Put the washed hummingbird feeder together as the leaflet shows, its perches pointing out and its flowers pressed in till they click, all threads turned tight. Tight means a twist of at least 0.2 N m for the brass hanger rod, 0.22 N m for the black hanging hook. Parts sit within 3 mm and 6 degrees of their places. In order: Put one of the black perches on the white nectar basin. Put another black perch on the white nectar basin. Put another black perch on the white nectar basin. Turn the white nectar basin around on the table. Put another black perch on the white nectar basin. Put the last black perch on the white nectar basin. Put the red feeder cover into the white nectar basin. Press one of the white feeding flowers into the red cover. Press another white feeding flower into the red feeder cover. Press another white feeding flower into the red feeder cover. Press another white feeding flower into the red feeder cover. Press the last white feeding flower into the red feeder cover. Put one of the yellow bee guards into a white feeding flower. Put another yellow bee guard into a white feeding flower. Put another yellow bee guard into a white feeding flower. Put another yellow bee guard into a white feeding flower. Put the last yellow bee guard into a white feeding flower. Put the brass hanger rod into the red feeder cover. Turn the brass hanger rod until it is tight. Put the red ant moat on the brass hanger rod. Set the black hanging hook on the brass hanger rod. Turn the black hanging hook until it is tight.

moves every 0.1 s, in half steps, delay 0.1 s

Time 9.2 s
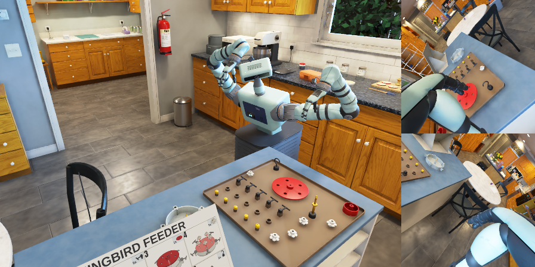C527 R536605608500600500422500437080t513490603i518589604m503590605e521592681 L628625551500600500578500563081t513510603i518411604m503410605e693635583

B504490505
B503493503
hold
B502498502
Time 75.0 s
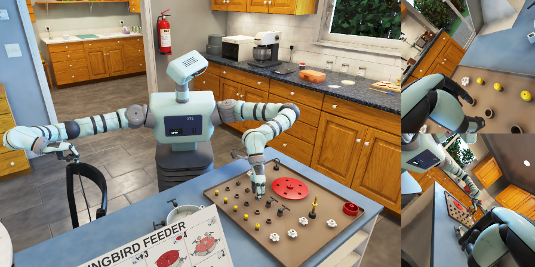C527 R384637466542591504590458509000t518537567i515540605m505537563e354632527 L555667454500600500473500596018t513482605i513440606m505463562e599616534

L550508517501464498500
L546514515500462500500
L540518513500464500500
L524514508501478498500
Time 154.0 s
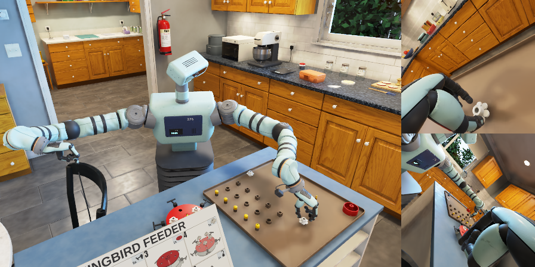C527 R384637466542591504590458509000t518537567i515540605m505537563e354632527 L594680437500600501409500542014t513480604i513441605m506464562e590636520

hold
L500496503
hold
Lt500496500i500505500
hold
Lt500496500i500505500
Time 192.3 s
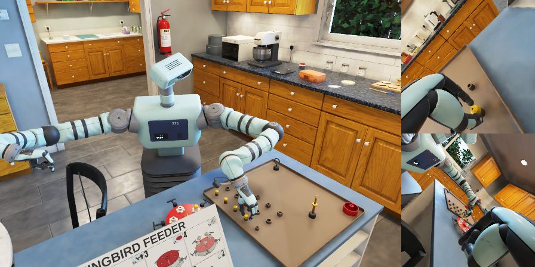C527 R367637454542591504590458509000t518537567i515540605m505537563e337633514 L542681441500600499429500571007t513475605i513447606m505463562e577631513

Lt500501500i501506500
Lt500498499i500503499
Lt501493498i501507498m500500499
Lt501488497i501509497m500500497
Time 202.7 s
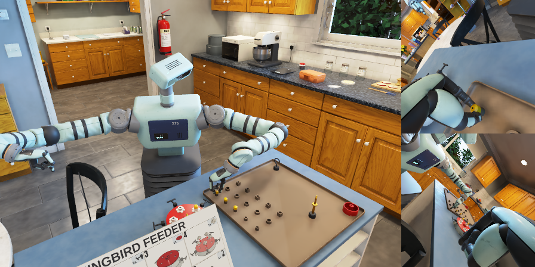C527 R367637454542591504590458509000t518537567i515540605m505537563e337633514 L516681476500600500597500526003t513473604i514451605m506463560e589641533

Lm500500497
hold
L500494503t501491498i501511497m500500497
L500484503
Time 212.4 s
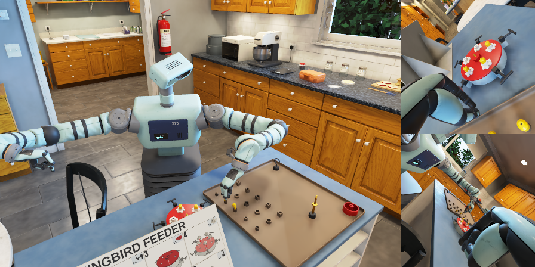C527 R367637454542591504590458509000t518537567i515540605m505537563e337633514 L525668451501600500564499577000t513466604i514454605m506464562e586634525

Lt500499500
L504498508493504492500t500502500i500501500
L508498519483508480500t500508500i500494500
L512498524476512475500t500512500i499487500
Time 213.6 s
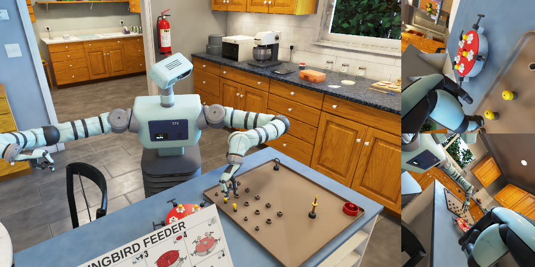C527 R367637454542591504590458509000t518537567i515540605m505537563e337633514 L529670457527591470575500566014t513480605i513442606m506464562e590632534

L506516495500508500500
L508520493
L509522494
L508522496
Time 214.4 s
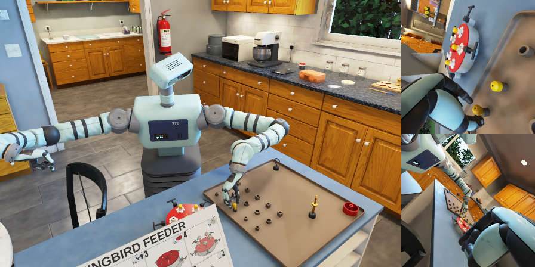C527 R367637454542591504590458509000t518537567i515540605m505537563e337633514 L532679454526591469577500564014t513480605i513442606m506464562e590637534

hold
hold
hold
Lt500494500i500506500
hold
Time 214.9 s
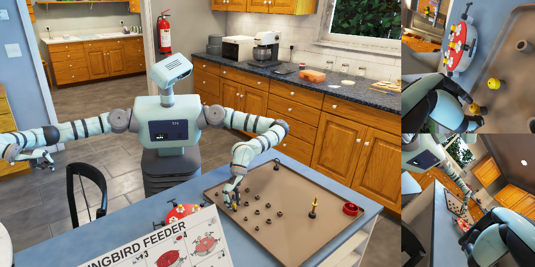C527 R367637454542591504590458509000t518537567i515540605m505537563e337633514 L532680454526591469577500564013t513479605i513443606m506464562e590638534

Lt500494500i500507500
Lt500495500i501507500
Lt500495500i501507500
Lt500499499i501504499
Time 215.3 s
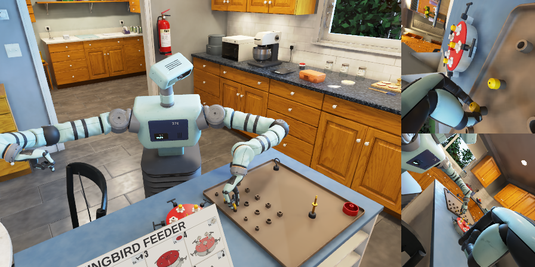C527 R367637454542591504590458509000t518537567i515540605m505537563e337633514 L532680454526591469577500564004t513473605i513450606m506464562e590638534

Lt500495498i501506497
Lt501491497i502510496m500500497
Lt501489497
Li501509497
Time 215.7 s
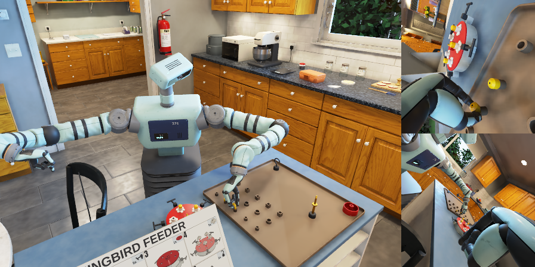C527 R367637454542591504590458509000t518537567i515540605m505537563e337633514 L532680454526591469577500564003t513473604i514451605m506463560e590638534

Lm500500497
hold
Lt501493498i501506498m500500497
L502496501505500504500t501496499i501504499
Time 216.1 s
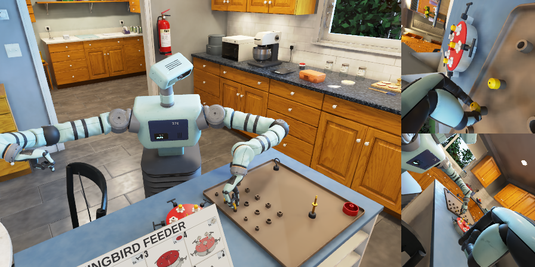C527 R367637454542591504590458509000t518537567i515540605m505537563e337633514 L532680454526591469577500564002t513472604i513451605m506463557e590638534

L503494500510500510500
L504496498516500515500
L505496496520500517500m500500501
L506496495521500518500
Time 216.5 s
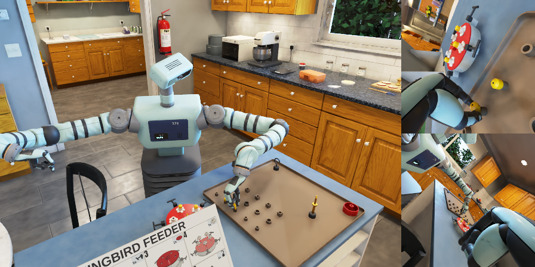C527 R367637454542591504590458509000t518537567i515540605m505537563e337633514 L532680453517596480577500564003t513473605i514451606m506463556e589637533

L506498495523500520500
L506498495521500518500
L505500496516500515500
L506502499514500511500t501495499
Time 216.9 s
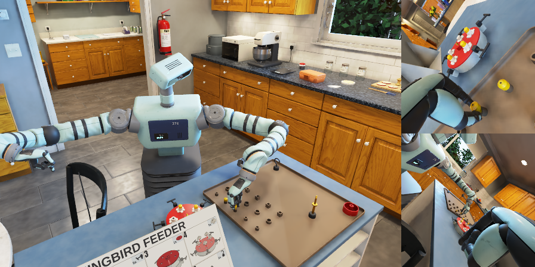C527 R367637454542591504590458509000t518537567i515540605m505537563e337633514 L533680452503600495577500564003t513473605i514451606m506463557e588638531

L504502501510500507500
L502502501505500504500
hold
hold
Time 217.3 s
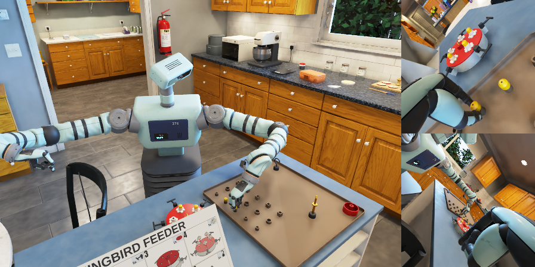C527 R367637454542591504590458509000t518537567i515540605m505537563e337633514 L533681452500600500577500564003t514472605i514451606m506463557e588639530

hold
Lt500498499i500502499
Lt500499500i500501500
Lt500501500i500499500
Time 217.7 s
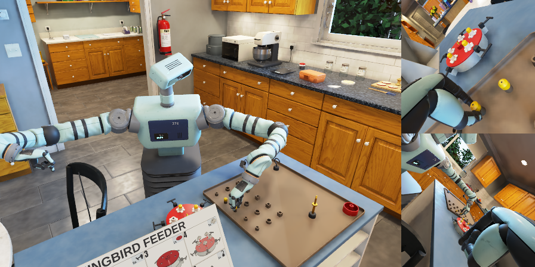C527 R367637454542591504590458509000t518537567i515540605m505537563e337633514 L533681452500600500577500564004t514473605i513450606m506463557e588639530

Lt500502500i500498500
Lt500502500i500498500
Lt500503500i500497500
Lt500504500i500494500m500500502
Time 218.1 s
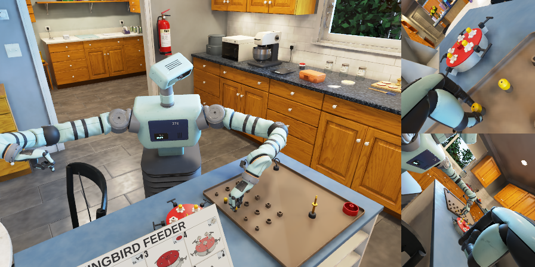C527 R367637454542591504590458509000t518537567i515540605m505537563e337633514 L534681452500600500577500564007t513475605i514448606m506463557e588639530

Li499495500m500501503
hold
Lt499501500m500500503
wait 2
Lm499499501
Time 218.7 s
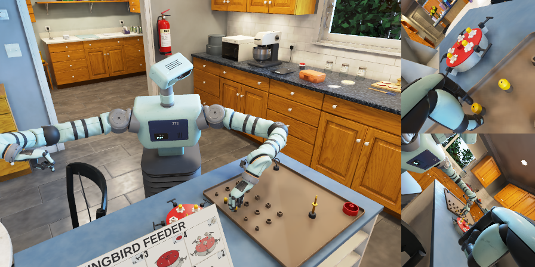C527 R367637454542591504590458509000t518537567i515540605m505537563e337633514 L534681452500600500577500564013t513478605i513443606m505463562e588639530

hold
hold
Lm500500501
hold
L499496504
L498496506
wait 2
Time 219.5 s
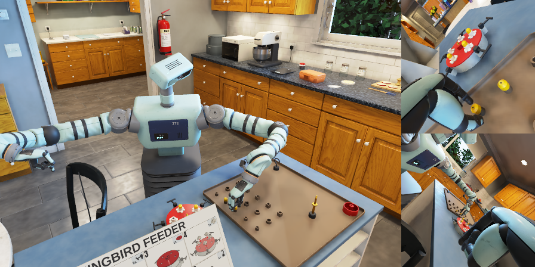C527 R367637454542591504590458509000t518537567i515540605m505537563e337633514 L533681453500600500577500564013t513479605i513443606m505463562e588638530

hold
Lt500494500i500506500
hold
Lt500494500i500507500
Lt500495500i501507500
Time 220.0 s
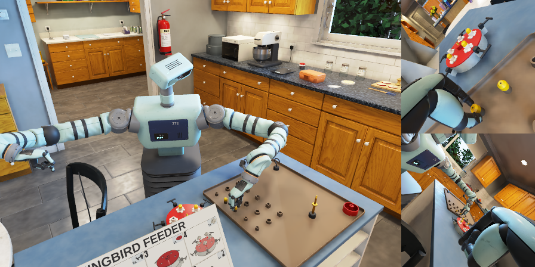C527 R367637454542591504590458509000t518537567i515540605m505537563e337633514 L533681453500600500577500564005t513474605i513448606m505463563e588638530

Lt500499500i501507500
Lt501496498i501505498m500500499
Lt501491497i501508496m500500497
Lt501490497i501508496
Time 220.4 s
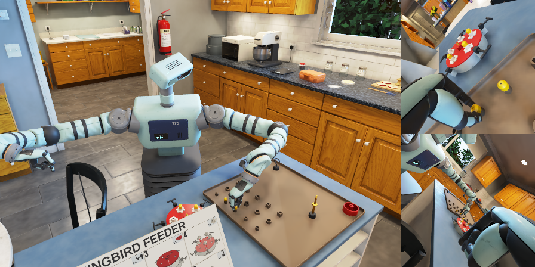C527 R367637454542591504590458509000t518537567i515540605m505537563e337633514 L533681453500600500577500564003t513473605i513451606m505463561e588639530

Lt501489497i502509497m500500497
Lm500500497
hold
Lm500500497
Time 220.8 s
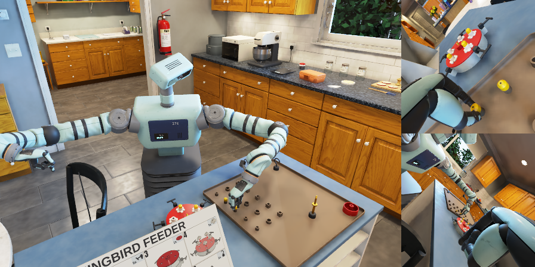C527 R367637454542591504590458509000t518537567i515540605m505537563e337633514 L533681453500600500577500564002t512472604i514451606m505463558e588638530

hold
L500490503
L500476503m500500498
L496464502499494502500
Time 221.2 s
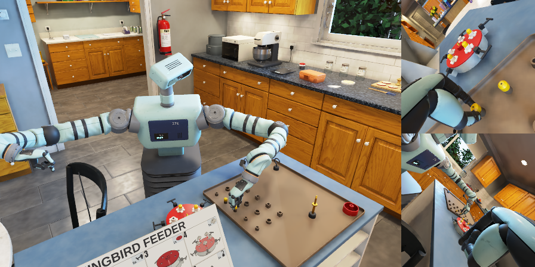C527 R368637454542591504590458509000t518537567i515540605m505537563e337633514 L533679453500600500577500564002t512472604i514451606m505463556e588637530

L489456502499486502500
L477454500500476500500t502491498m500499498
L460456497500470500500
L446462495500468500500
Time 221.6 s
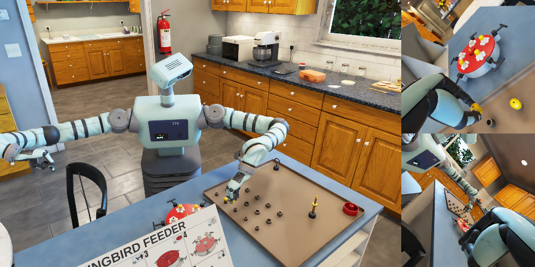C527 R368637454542591504590458509000t518537567i515540605m505537563e337633514 L528669452500600500565500576003t513472605i514451606m505462553e587632528

L442472491500466500500t502490497i501511496
L441478486499466502500
L439482482499466502500
L440486477500464500500t501490497i501510497
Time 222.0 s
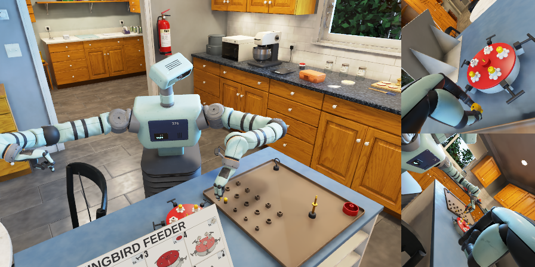C527 R367637454542591504590458509000t518537567i515540605m505537563e337633514 L514665449500600500544500590003t514472605i513451606m505462553e581630518

L443488473500464500500
L444490468497466500500
L446492465497466500500
L451494461499466502500
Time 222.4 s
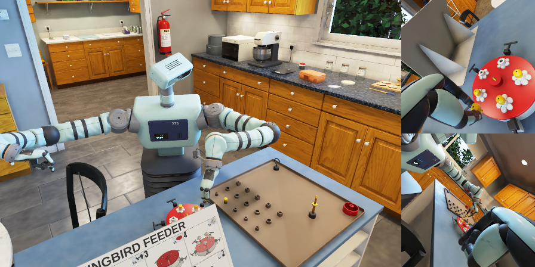C527 R367637454542591504590458509000t518537567i515540605m505537563e337633514 L502663441500600500518500598003t514472605i513451606m505462553e569628505

L454496458500466500500
L457498453500466500500
L461500451497466500500
L469506452497466500500
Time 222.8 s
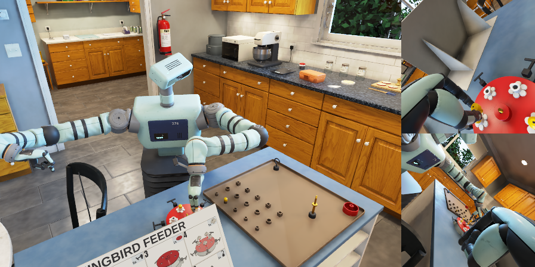C527 R367637454542591504590458509000t518537567i515540605m505537563e337633514 L492663430501600500492500600003t514472605i513451606m505462553e553626494

L473514453499466502500
L482514467500474500500
L494506488
L503500500
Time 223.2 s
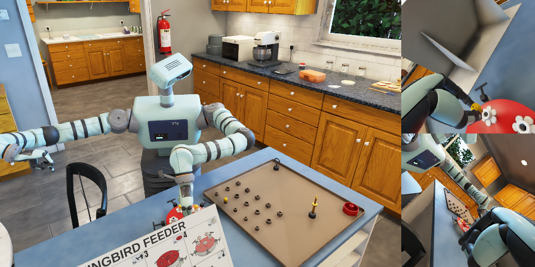C527 R367637454542591504590458509000t518537567i515540605m505537563e337633514 L487666422501600500474500597003t514472605i513451606m505462553e542626490

hold
hold
hold
hold
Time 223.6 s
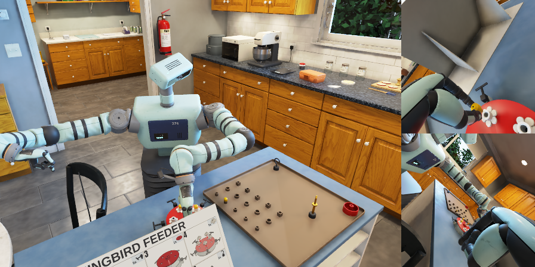C527 R367637454542591504590458509000t518537567i515540605m505537563e337633514 L488666422501600500474500597003t514472605i513451606m505462553e543626490

L502500504499500502500
L505502506499500504500
L505504506t500490497
L504506505500500503500
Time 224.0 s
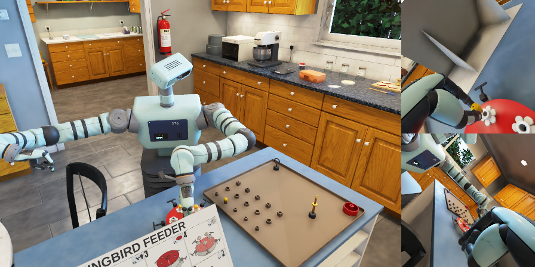C527 R367637454542591504590458509000t518537567i515540605m505537563e337633514 L488667423499600499474500597003t513472605i513451606m505462553e544627490

L502508504499500504500
L503506502
L503504502
L503504502
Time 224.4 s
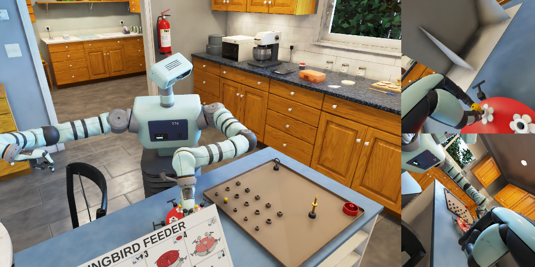C527 R367637454542591504590458509000t518537567i515540605m505537563e337633514 L488669423497600499474500597003t513472605i513451606m505462553e545629491

L500504503
L500504503
L502506504
L503508502
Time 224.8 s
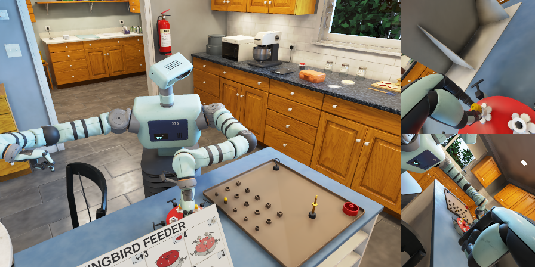C527 R367637454542591504590458509000t518537567i515540605m505537563e337633514 L488671423497600499474500597003t513472605i513451606m505462553e545630491

L503508502
L500506503
L500502503
L502502501
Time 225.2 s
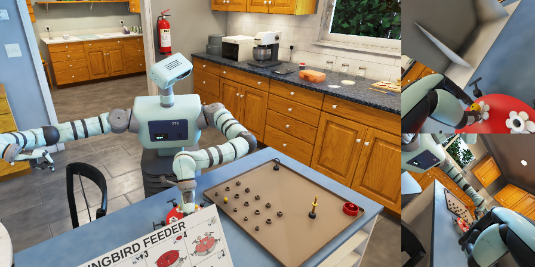C527 R367637454542591504590458509000t518537567i515540605m505537563e337633514 L488672423497600499474500597003t513472605i513451606m505462553e545631491

L502502501502500501500
hold
hold
L500500503t500495499i501506499
L500498503t500499500i500499500
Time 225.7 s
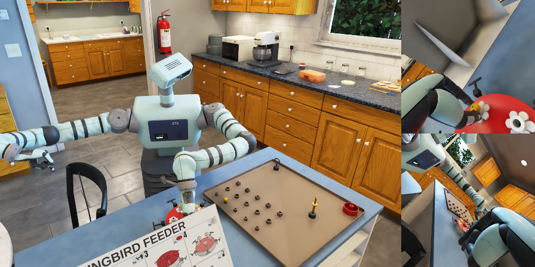C527 R367637454542591504590458509000t518537567i515540605m505537563e337633514 L488673423497600500474499597004t513472605i513450606m505462553e545631491

Lt500501500
L500494503t500502500i500499500
L502482504t501502500i500498500
L504468505500502500500t500503500i499497500
L509460512500512500500t500507499i499492499m500502503
